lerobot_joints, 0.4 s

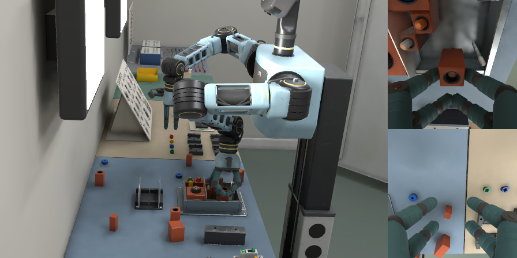R joints 110 76 -122 125 -94 77 -41, 379 -296 1051, 0 0 -100, 0 -100 0, 37, tips 19 -27 131, 19 27 131, -19 27 131, -19 -27 131. L joints 91 3 -125 128 -104 75 -54, 203 66 952, 2 26 -97, -100 2 -2, 23, tips 19 19 130, 19 -20 131, -19 -6 126, -19 6 126. Torso joints 842. Base. Camera 436 1490 1722, -8 -93 -36, -100 6 6
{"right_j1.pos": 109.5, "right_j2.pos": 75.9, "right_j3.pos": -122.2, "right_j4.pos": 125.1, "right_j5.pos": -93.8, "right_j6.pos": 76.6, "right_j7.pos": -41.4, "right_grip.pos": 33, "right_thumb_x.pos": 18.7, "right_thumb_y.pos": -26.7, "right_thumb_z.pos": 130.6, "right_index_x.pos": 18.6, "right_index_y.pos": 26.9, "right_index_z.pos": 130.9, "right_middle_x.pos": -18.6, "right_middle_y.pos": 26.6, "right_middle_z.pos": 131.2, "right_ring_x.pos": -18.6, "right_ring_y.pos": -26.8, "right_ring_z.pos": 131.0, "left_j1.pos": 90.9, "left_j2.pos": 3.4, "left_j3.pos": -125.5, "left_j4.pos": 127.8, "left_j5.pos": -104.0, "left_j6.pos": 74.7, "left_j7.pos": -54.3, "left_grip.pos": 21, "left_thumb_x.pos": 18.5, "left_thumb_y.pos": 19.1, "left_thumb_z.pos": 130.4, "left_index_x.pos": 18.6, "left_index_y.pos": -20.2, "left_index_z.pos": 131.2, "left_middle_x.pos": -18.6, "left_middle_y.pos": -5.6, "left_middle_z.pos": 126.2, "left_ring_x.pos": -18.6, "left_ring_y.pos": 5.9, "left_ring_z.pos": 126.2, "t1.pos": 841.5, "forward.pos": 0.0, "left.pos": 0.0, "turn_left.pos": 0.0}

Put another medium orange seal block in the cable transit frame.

{"right_j1.pos": 109.5, "right_j2.pos": 75.9, "right_j3.pos": -122.2, "right_j4.pos": 125.1, "right_j5.pos": -93.8, "right_j6.pos": 76.6, "right_j7.pos": -41.4, "right_grip.pos": 33, "right_thumb_x.pos": 18.7, "right_thumb_y.pos": -26.9, "right_thumb_z.pos": 130.6, "right_index_x.pos": 18.6, "right_index_y.pos": 27.0, "right_index_z.pos": 131.0, "right_middle_x.pos": -18.6, "right_middle_y.pos": 25.9, "right_middle_z.pos": 130.6, "right_ring_x.pos": -18.6, "right_ring_y.pos": -27.0, "right_ring_z.pos": 130.4, "left_j1.pos": 89.5, "left_j2.pos": 2.8, "left_j3.pos": -127.0, "left_j4.pos": 126.4, "left_j5.pos": -105.6, "left_j6.pos": 73.8, "left_j7.pos": -54.2, "left_grip.pos": 8, "left_thumb_x.pos": 18.5, "left_thumb_y.pos": 3.0, "left_thumb_z.pos": 124.4, "left_index_x.pos": 18.6, "left_index_y.pos": 6.7, "left_index_z.pos": 119.2, "left_middle_x.pos": -18.6, "left_middle_y.pos": 3.4, "left_middle_z.pos": 121.6, "left_ring_x.pos": -18.6, "left_ring_y.pos": -4.0, "left_ring_z.pos": 121.3, "t1.pos": 841.5, "forward.pos": 0.0, "left.pos": 0.0, "turn_left.pos": 0.0}
